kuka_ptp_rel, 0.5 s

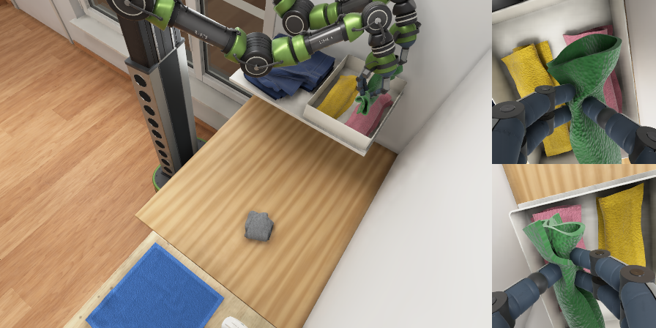R joints -28 55 67 -26 -90 -145, 718 73 519, 0 -1 -100, -97 24 -1, 6, tips 0 -18 145, 12 5 147, -12 5 146. L joints 4 48 82 20 -94 156, 737 242 521, 0 0 -100, 89 -46 0, 6, tips 0 16 146, 12 -7 147, -12 -7 147. Torso joints 841. Base. Camera 703 -768 1241, -22 47 -85, 87 49 5

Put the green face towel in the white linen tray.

R: PTP_REL {A1 -0.66, A2 0.85, A3 -1.95, A4 -0.60, A5 0.61, A6 0.76}
R: GRIP(0.0)
L: PTP_REL {A1 0.89, A2 0.09, A3 -0.65, A4 0.79, A5 0.29, A6 -0.59}
L: GRIP(0.0)
SET_base({forward -0.4, left 0.4, turn_left 0.08})
